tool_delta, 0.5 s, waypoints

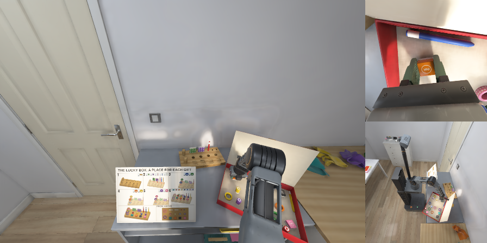R 366 779 522, 5 96 26, 99 -1 -16, 32. Base. Camera 808, 0 53 85, 100 0 0

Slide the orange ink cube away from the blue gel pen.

R485488496508500470494 B500500500
